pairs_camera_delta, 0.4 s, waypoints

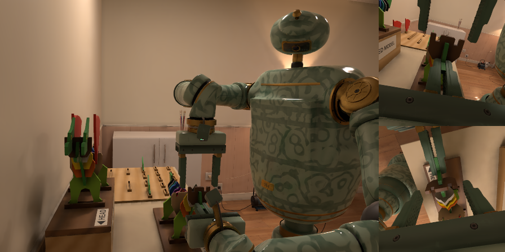R 23 133 665, -4 99 11, -97 -1 -24, 68. L 28 192 645, -23 -13 96, 97 1 24, 6. Base. Camera 428, 4 -99 -12

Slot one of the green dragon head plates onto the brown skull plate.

R: position x=-54 y=-18 z=+139 rotation rx=+0.1 ry=+0.0 rz=-0.1 | L: position x=+0 y=+0 z=+0 rotation rx=+0.4 ry=-0.1 rz=+0.1 grip=-6 | base forward=+0 left=+0 turn_left=+0.0
